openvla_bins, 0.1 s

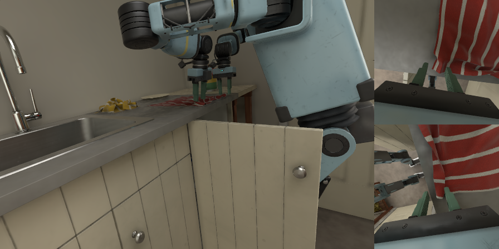R 195 -169 1008, 7 98 18, -80 -5 59, 38. L 53 -116 834, 0 94 34, 62 -27 73, 42. Base. Camera 1064, -12 -96 -26

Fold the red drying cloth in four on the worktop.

131 128 126 126 129 125 88 126 124 127 128 136 130 98 128 128 128
